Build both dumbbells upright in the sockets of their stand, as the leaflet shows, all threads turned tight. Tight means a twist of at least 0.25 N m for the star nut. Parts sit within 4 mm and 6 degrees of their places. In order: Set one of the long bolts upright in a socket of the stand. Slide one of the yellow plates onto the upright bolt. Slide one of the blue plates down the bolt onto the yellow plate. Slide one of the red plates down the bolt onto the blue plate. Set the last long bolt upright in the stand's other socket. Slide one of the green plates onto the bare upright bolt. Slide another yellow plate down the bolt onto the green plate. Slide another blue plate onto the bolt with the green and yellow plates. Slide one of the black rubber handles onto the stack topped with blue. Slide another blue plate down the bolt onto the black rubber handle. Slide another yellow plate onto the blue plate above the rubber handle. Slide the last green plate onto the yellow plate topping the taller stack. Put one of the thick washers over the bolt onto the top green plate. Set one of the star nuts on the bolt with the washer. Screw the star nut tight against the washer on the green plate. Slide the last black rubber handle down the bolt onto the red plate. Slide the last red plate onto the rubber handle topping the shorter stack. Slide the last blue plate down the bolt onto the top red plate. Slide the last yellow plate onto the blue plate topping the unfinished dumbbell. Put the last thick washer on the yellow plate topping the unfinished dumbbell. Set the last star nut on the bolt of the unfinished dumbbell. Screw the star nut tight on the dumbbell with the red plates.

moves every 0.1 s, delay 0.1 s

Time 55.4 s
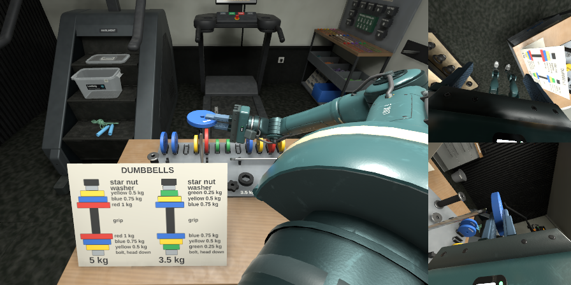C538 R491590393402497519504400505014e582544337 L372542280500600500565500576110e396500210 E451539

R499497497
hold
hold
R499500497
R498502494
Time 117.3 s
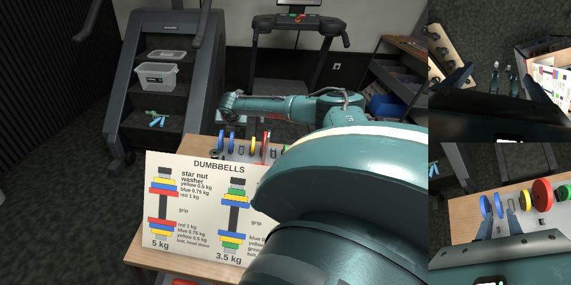C538 R517622427511581558598500481030e564557346 L372542281500600501565500576110e395500210 E451539

R499511501500500501500
R498519501
R498522501500500501500
R497520501
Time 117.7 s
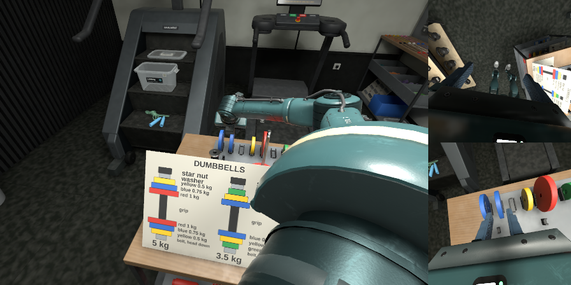C538 R516626428510581558598501481030e562559346 L372542281500600501565500576110e396500210 E451539

R498514501501500501500
R500508501
R500503500
hold
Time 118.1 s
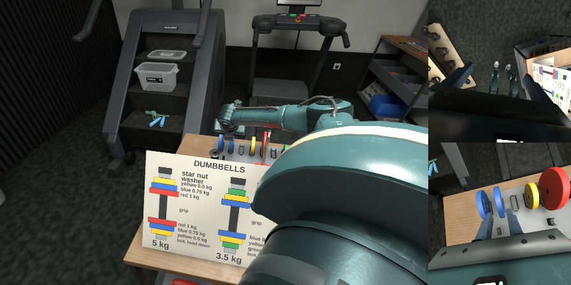C538 R515633428510581558598502481030e560562346 L372542281500600501565500576110e396500210 E451539

hold
hold
R501505503
R502510507
R502516511
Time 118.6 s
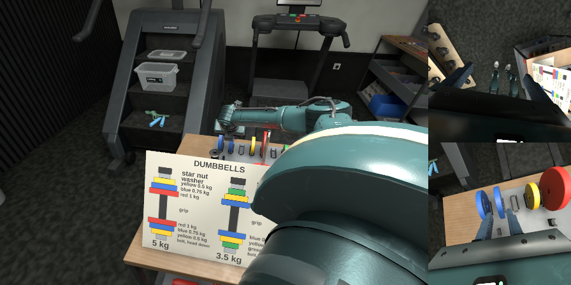C538 R516634429509581558598502481030e560562346 L372542281500600501565500576110e396500210 E451539

R502518514
R502519514
R503518513
R502515510500500501500
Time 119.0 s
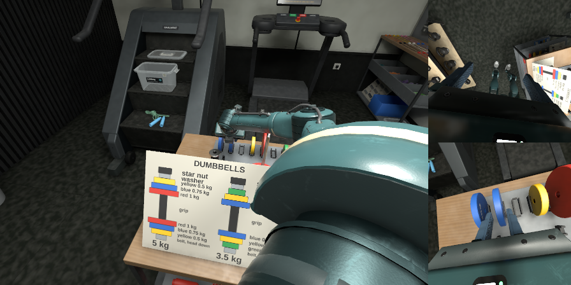C538 R517642434510581558598502481030e554567347 L372542281500600501565500576110e396500210 E451539

R501512508
R501507505
hold
hold
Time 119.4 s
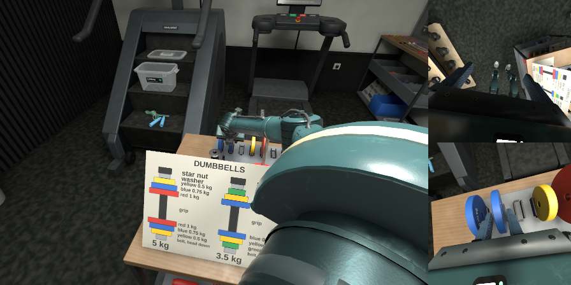C538 R517646437509581558598503481030e548570347 L372542281500600501565500576110e396500210 E451539

hold
R500500500500500499470
hold
hold
hold
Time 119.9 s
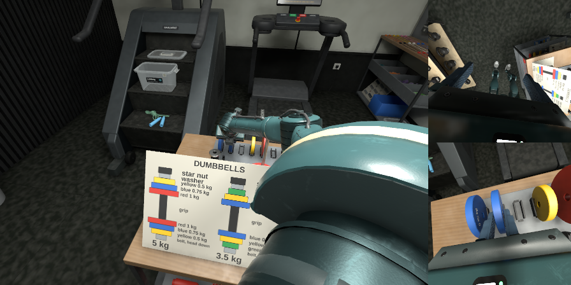C538 R517646437509581558598502481016e548571347 L372542281500600501565500576110e396500210 E451539

hold
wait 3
R499498500
R500492500
R499482500500499500500
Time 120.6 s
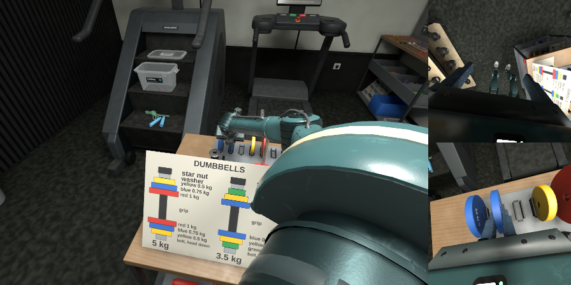C538 R517646437510581558598502481014e548570347 L372542281500600500565500576110e396500210 E451539

R499466501502497496500
R497455502504495491500
R494448502507491484500
R491447501509488478500
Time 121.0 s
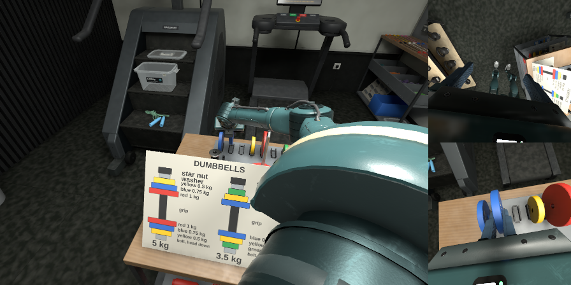C538 R516633437514579560599494486014e552566348 L372542281500600500565500576110e395500210 E451539

R490449500510486475500
R489453498510485474500
R488456495510485474500
R486459492510485475500
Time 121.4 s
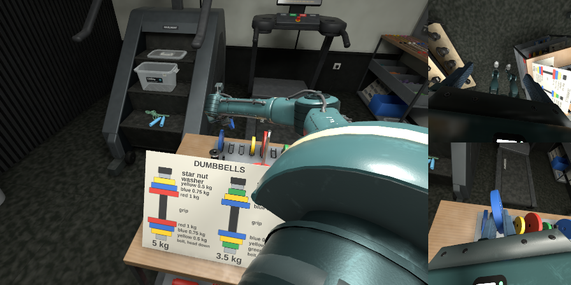C538 R512613437525562574592460502014e554560349 L372542280500600500565500576110e396500210 E451539

R485463489511484476500
R485466486511483476500
R484469483511483476500
R482471481511483476500
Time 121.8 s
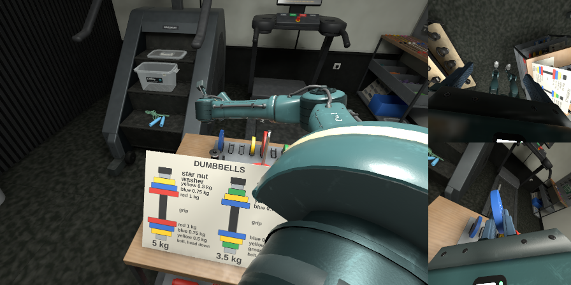C538 R506599432524541588570430513014e556557349 L372542280500600500565500576110e396500210 E451539

R481473478511483477500
R479475476511483477500
R478477473511483477500
R476478470512483478500
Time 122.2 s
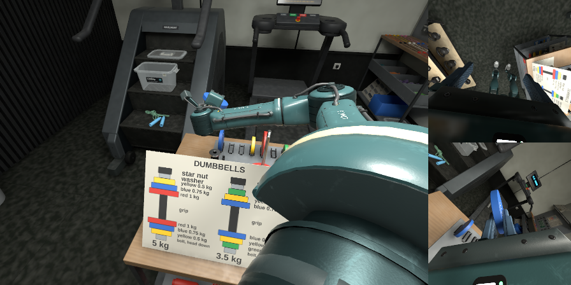C538 R498589422511521597539409515014e560555348 L372542281500600500565500576110e396500210 E451539

R476479468512483479500e506492499
R476480468511484480500e505493499
R480483474509487484500
R486488481507492489500
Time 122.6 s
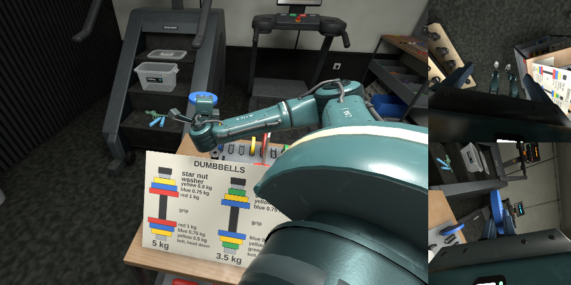C538 R488581409492505600507400505014e563552347 L372543281500600500565500576110e396500210 E451539

R492493491504496495500
R496495497
hold
R500497499502500500500
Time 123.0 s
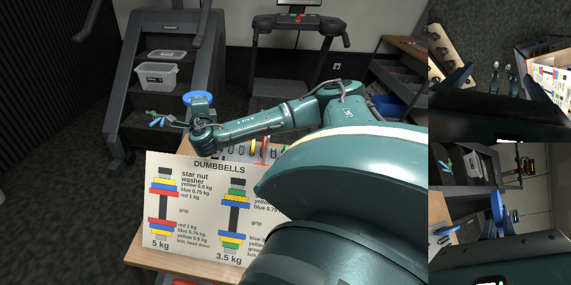C538 R485579406486502599500400502014e563552347 L372543280500600500565500576110e396500210 E451539

R501498499
hold
R500498500
hold
B498499500
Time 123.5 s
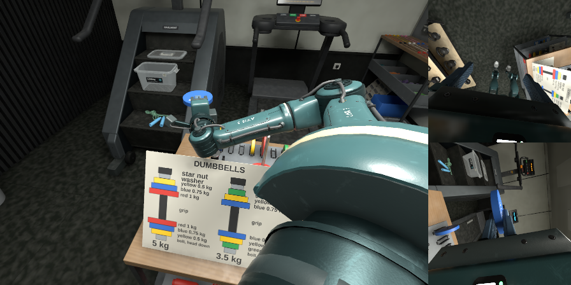C538 R485579406486501599500400501014e563552347 L372543280500600500565500576110e395500210 E451539

B492496500
R501498499502500501500 B484493501
B475489502
B467485503
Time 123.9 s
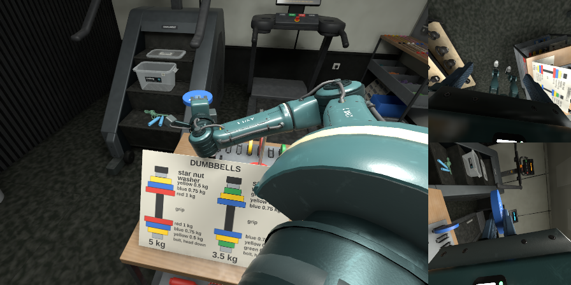C538 R485579406486500599500400500014e563552347 L372543280500600500565500576110e395500210 E451539

R501497499 B459480503
B452477503
B446475504
B442474504
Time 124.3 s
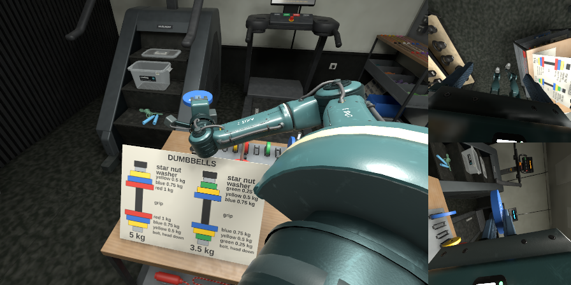C538 R485579406486500599500400500014e561552348 L372543280500600500565500576110e393500211 E451539

B439472505
B436470505
B435469505
B434469504
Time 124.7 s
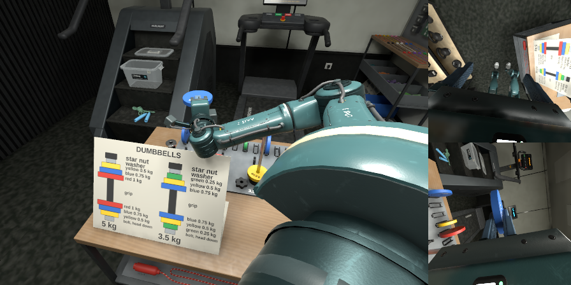C538 R485579406486500599500400500014e560552348 L372543281500600500565500576110e392500211 E451539

B435470504
B438471504
B442473505
B446475504
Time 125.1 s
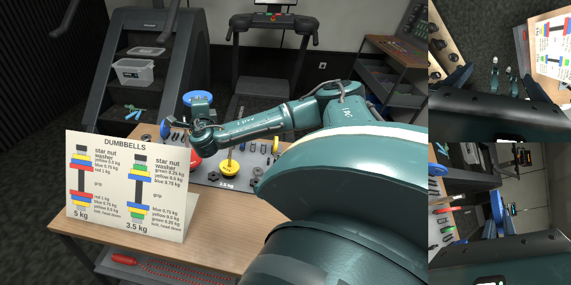C538 R485579406486500599500400500014e560553348 L372542281500600501565500576110e392500211 E451539

B451477504
B457480503
B465484503
B473488502
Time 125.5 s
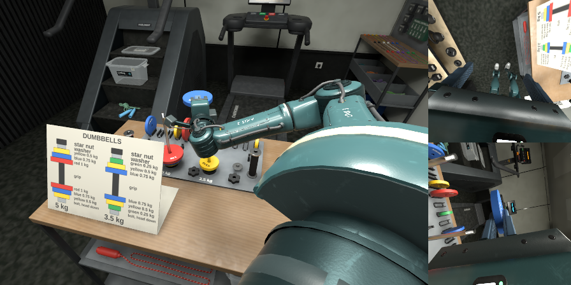C538 R485579406486500599500400500014e561552348 L372542280500600501565500576110e393500211 E451539

B481491501
B490495500
hold
hold
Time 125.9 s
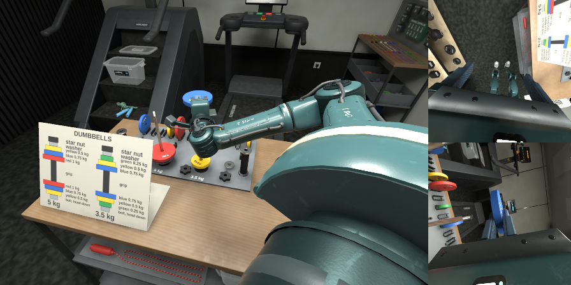C538 R485579406486500599501400500014e563552347 L371542280500600501565500576110e395500210 E451539

hold
hold
hold
hold
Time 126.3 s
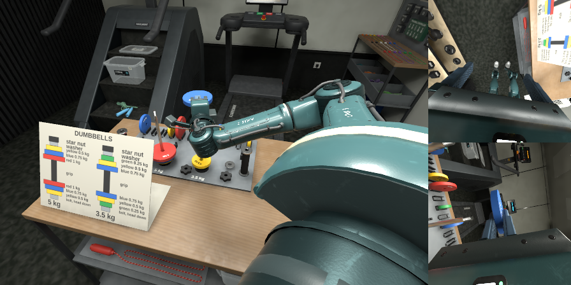C538 R485579406486500599500400500014e563553347 L372543280500600500565500576110e395500210 E451539

hold
R500505499
R500513499501501501500
R500522499501501502500
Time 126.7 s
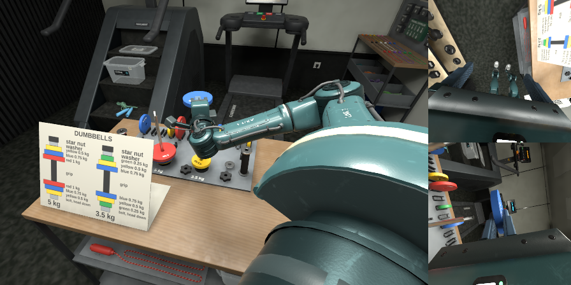C538 R485581406486500599501400500014e563553347 L372543281500600500565500576110e395500210 E451539

R500524500502501502500
R501522500
R501516499
R500508499
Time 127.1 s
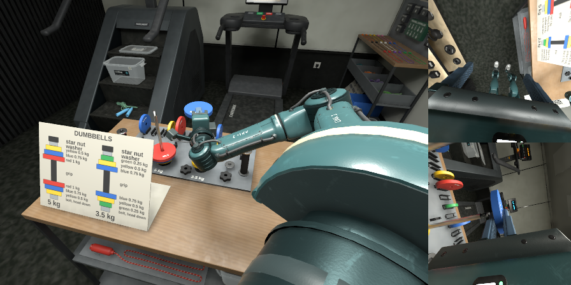C538 R485591406488499599502400500014e560557348 L372543280500600500565500576110e396500210 E451539

hold
R500498500
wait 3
R500497499
hold
hold
R500497499
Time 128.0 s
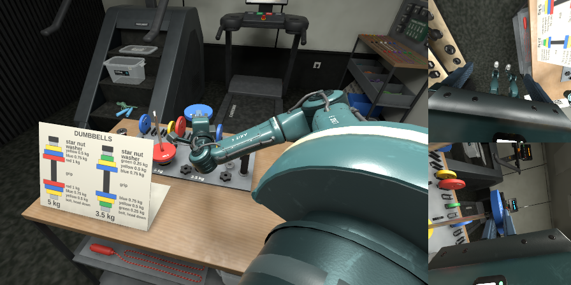C538 R485593406488500599502400500014e559558348 L372543281500600500565500576110e396500210 E451539

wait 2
R500499500
R500500500
R500502499
R500503499
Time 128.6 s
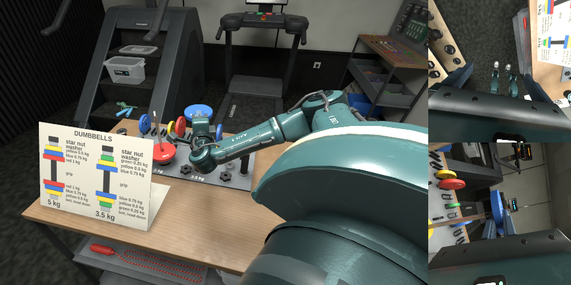C538 R485593406488500599502400500014e559558348 L372543280500600500565500576110e396500210 E451539

R500503499
R500502499
R500502499
R500503499
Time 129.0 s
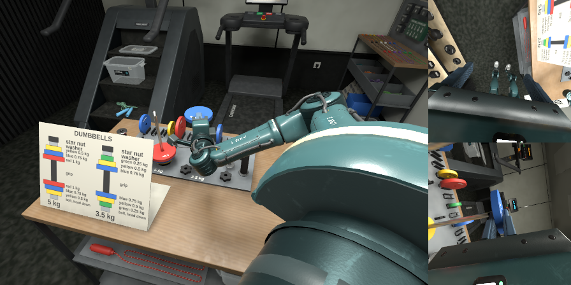C538 R485595406488499599502400500014e558559348 L372543280500600500565500576110e396500210 E451539

R500502499
hold
hold
hold
R500506500
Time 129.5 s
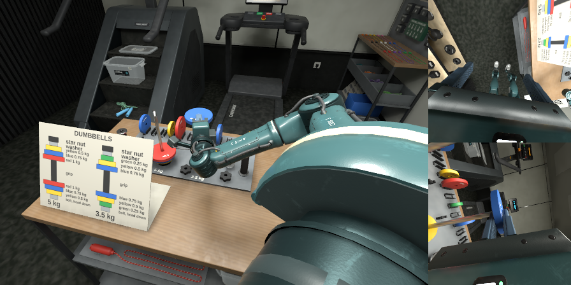C538 R485596406488500599502400500014e558560348 L372543280500600500565500576110e396500210 E451539

R500516500
R500530499
R500539499
R500546499
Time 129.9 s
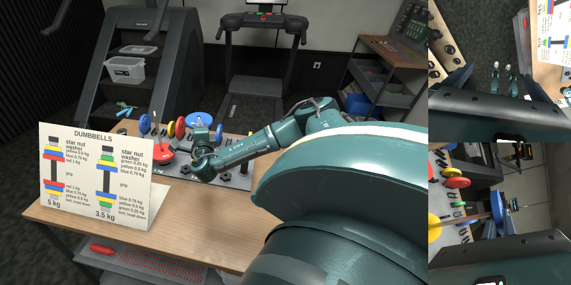C538 R485603406488499599502400499014e555563348 L372543281500600500565500576110e395500210 E451539

R500547499
R500548499e477524495
R500548499
R499544499
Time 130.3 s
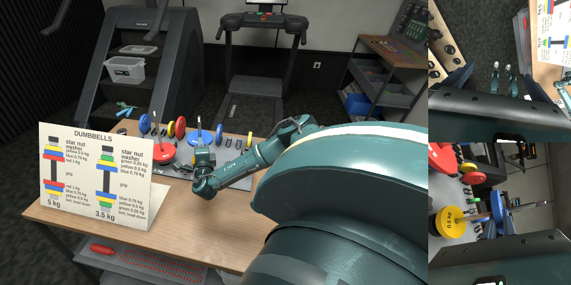C538 R485624406488499599502400500014e547573346 L372542280500600500565500576110e395500210 E451539

R500540499
R500529499
R500518499
R500507499
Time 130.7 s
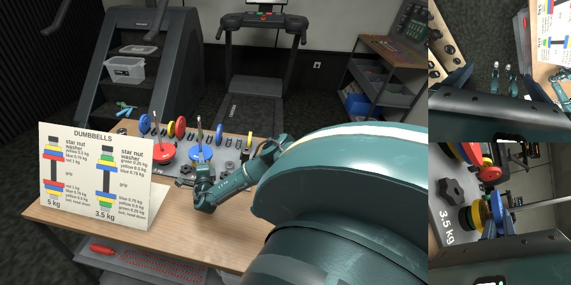C538 R485641406488500599502400500014e538583341 L372542280500600500565500576110e396500210 E451539

R500501499
hold
hold
R500497499500500500524
R500495499
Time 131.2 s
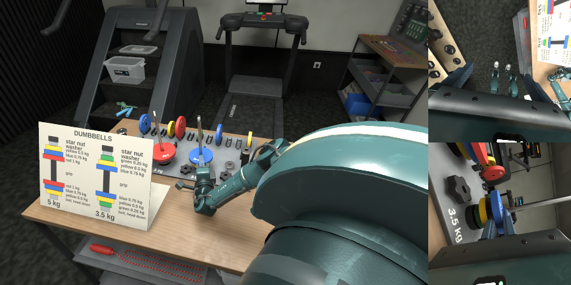C538 R485644406489500599502400500014e537585340 L372542280500600500565500576110e396500210 E451539

R499494499
R499496500
R499498500
R500498498
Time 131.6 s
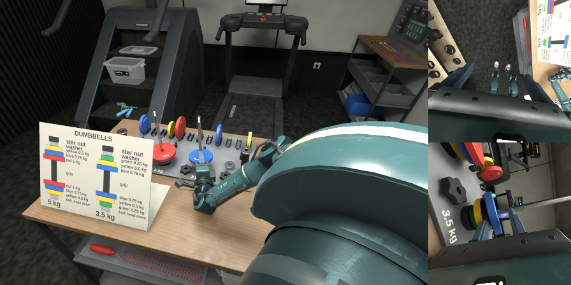C538 R485641406489500599502400500038e538584341 L372542281500600501565500576110e395500211 E451539

R501497491
R502498483
R503498475
R504498472500501501500
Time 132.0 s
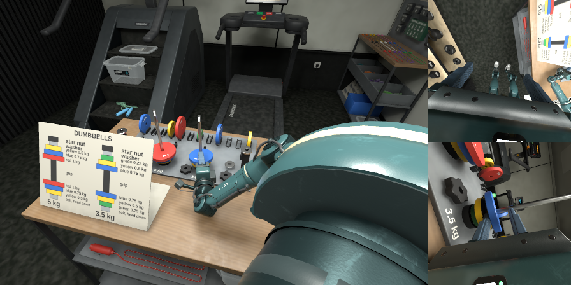C538 R486641403488500599502400500039e540583341 L372542280500600500565500576110e396500210 E451539

R507497467499502507500
R512494464498503514500
R519494469497504522500
R524494478497506528500
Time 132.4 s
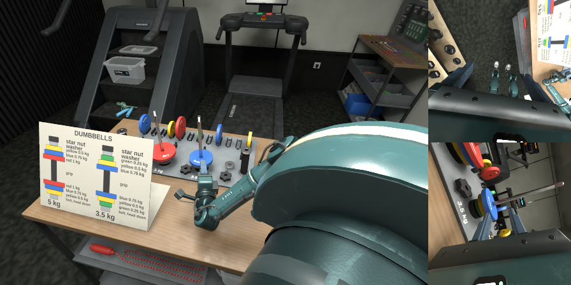C538 R488639390491501600512401502038e544583341 L372542281500600501565500576110e396500210 E451539

R528495488496509530500
R530496495495510530500
R531497502495511530500
R532498507495511530500
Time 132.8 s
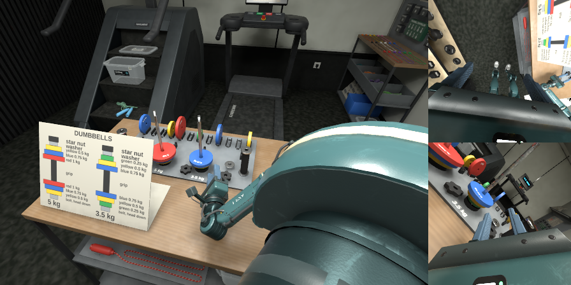C538 R499637384501505600552415504038e553582339 L372542281500600501565500576110e396500210 E451539

R531499511495512530500
R530500513495512530500
R529500513496512530500
R527500512496512530500
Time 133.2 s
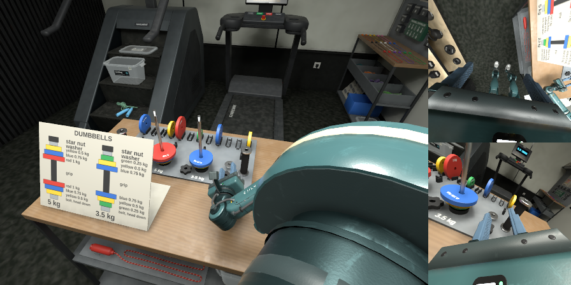C538 R512637388513516598583445498038e561578339 L372542281500600501565500576110e396500210 E451539

R524500508496512529500
R521500504496512529500
R515500500497511526500
R510500497498509521500
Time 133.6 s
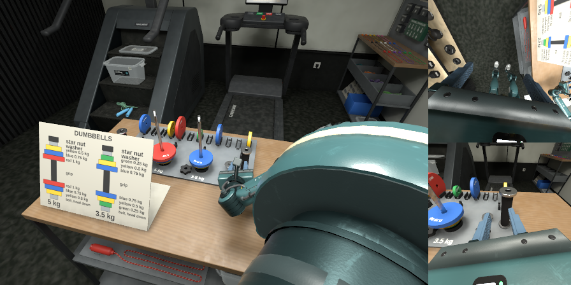C538 R523637391520528594597484484038e568571339 L372542281500600501565500576110e396500210 E451539

R505500496499505512500
hold
hold
hold
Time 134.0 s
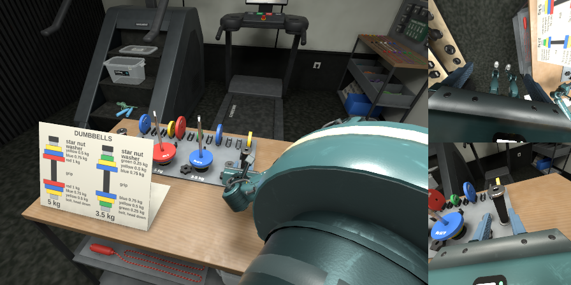C538 R525637390521534592597503477038e571569338 L372542281500600501565500576110e396500210 E451539

hold
hold
R500501501e497498502
hold
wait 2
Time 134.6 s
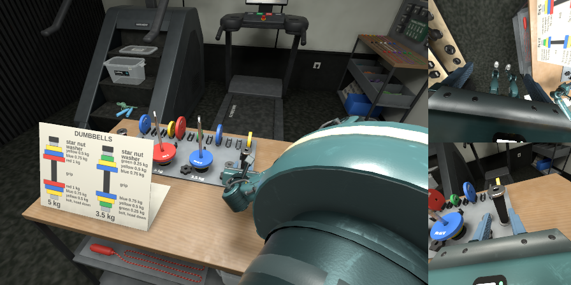C538 R525637391521534592597503477038e570569339 L372543281500600501565500576110e395500210 E451539

hold
R502502505500500500514
R504504512
R505507518
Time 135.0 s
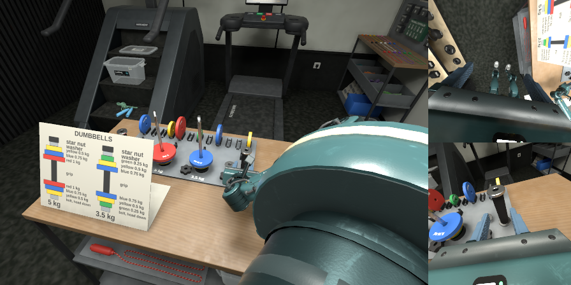C538 R526638392521534592597503477049e570569339 L372543281500600501565500576110e395500210 E451539

R506508522
R506508522
R505507521
R504506517
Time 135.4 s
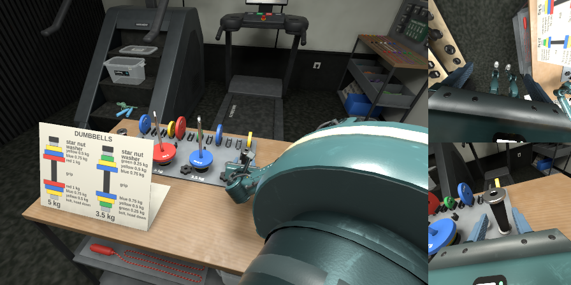C538 R528641401521534592597503476052e569569339 L372543281500600501565500576110e395500210 E451539

R504505514
R502503508
hold
hold
